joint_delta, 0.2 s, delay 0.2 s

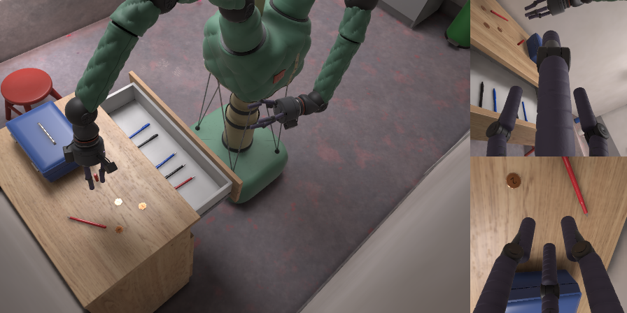R joints 83 23 22 67 15 36 45, 152 -825 912, 21 -20 -96, 61 -74 29, 30. L joints -28 51 50 73 97 73 -84, 309 -330 976, -31 -95 6, -10 9 99, 67. Torso joints 263. Camera 749 -964 1931, -33 43 -84, 67 73 11

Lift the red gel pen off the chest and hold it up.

R430630435371207582631500 L401529481432474410420496
